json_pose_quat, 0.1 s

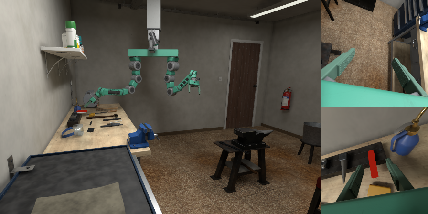R 434 -692 972, 29 -70 -65, -92 -38 0, 61. L 325 484 1141, 62 5 -78, 29 -94 17, 104. Base. Camera 2357 332 1372, -98 -10 -19, -11 99 1
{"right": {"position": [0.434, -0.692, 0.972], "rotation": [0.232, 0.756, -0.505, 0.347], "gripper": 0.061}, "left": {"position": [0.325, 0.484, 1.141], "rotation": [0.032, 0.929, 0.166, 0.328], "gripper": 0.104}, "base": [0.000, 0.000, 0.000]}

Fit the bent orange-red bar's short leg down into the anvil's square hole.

{"right": {"position": [0.457, -0.722, 0.945], "rotation": [0.237, 0.753, -0.498, 0.359], "gripper": 0.046}}
